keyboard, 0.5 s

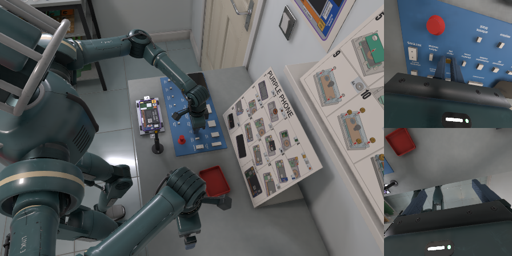R 8 723 218, 0 100 0, 22 0 -98, 110. L 51 982 671, 0 100 1, -21 -1 98, 13. Base. Camera 1004, 3 82 57, 100 -4 0

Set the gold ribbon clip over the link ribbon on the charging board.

L> a37 r33 w1 x2
